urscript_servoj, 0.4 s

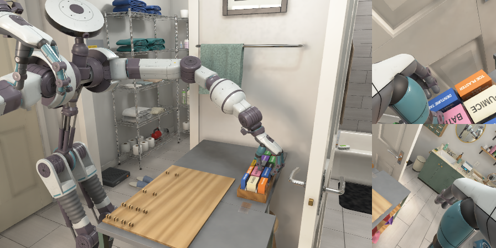R joints 3 77 65 119 90 -107 19, 405 -563 1390, 0 0 -100, 100 0 0, 119, tips 21 -14 152, 30 130 154, 6 130 155. L joints 108 21 -123 61 83 -37 44, 936 120 915, -8 2 -100, -99 14 8, 37, tips 21 -27 153, 34 -85 154, 9 -84 155. Torso joints 526. Base. Camera 952 -1081 1490, -31 90 -29, 95 32 -1
servoj([0.0554, 1.3507, 1.1357, 2.0829, 1.5726, -1.8603, 0.3265]) # right
rq_move(0) # right
set_thumb([0.021, -0.014, 0.152]) # right
set_index([0.030, 0.130, 0.154]) # right
set_middle([0.006, 0.130, 0.155]) # right
servoj([1.8836, 0.3677, -2.1402, 1.0666, 1.4570, -0.6381, 0.7615]) # left
rq_move(175) # left
set_thumb([0.021, -0.027, 0.153]) # left
set_index([0.034, -0.085, 0.154]) # left
set_middle([0.009, -0.084, 0.155]) # left
set_torso([0.526])
set_base([0.000, 0.000, 0.0000])

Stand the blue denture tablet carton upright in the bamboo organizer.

servoj([0.0547, 1.3488, 1.1355, 2.0837, 1.5719, -1.8609, 0.3257]) # right
servoj([1.9726, 0.4107, -2.1400, 1.1653, 1.4683, -0.6906, 0.7815]) # left
rq_move(177) # left
set_thumb([0.021, -0.030, 0.153]) # left
set_index([0.034, -0.086, 0.154]) # left
set_middle([0.009, -0.086, 0.155]) # left
set_base([0.000, 0.000, 0.0004])
